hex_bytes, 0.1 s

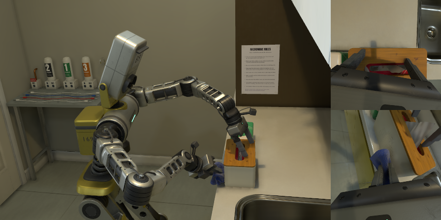R 150 834 1309, 68 59 43, 72 -64 -28, 15. L 289 762 1375, 40 90 -18, -41 0 -91, 110. Base. Camera 881, -3 38 92, 100 8 0

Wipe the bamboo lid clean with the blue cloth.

8767977E4800800800EB6800800800800800800000800800800
